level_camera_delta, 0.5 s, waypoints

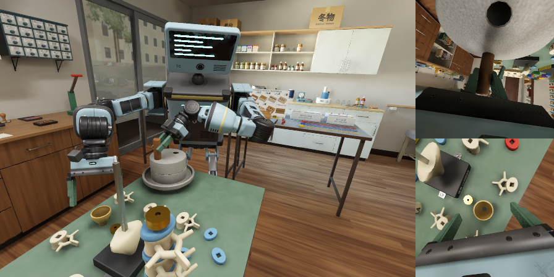R -310 360 456, 9 93 -35, -97 0 -25, 110. L -184 281 674, -59 62 -52, 66 0 -75, 26. Base. Camera 449, 1 33 94, 100 -4 0

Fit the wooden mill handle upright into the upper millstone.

R500500500500500500501 L513502492500469498474 B500500500
